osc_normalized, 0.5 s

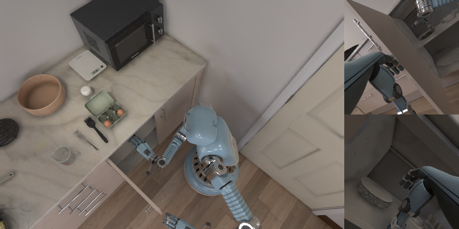R 604 -55 120, 40 -40 -83, 59 -59 56, 108, tips 16 23 126, 25 155 128, 7 155 127, -11 156 123, -28 155 104. L 351 421 42, 30 -17 -94, -81 47 -34, 108, tips 16 -23 126, 25 -155 127, 7 -155 127, -11 -156 122, -28 -155 104. Camera 386 434 1612, -3 -44 -90, -100 5 1

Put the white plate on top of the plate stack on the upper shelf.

done
